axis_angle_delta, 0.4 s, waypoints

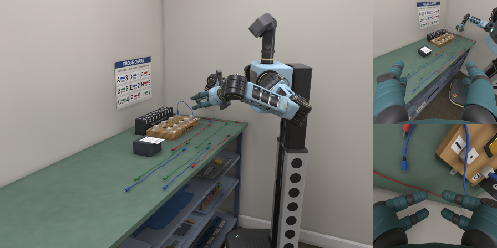R 350 -621 111, 29 -28 -92, 95 22 24, 21, tips 19 -19 109, 19 18 109, -19 18 109, -19 -19 109. L 361 461 392, 31 -86 -40, -94 -34 0, 112, tips 19 66 131, 19 -66 131, -19 -66 131, -19 66 131. Base. Camera 443 1759 685, 1 -96 -28, -100 -1 0

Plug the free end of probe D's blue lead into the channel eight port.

right position: -5.9 1.3 -4.5; rotation: 0.60 0.41 -0.69 31.2; thumb: 0.0 -0.1 0.0; index: 0.0 0.0 0.0; middle: 0.0 0.1 0.0; ring: 0.0 0.0 0.0
left position: 0.0 0.0 0.0; thumb: 0.0 0.0 0.0
base: 0.0 -0.1 0.0
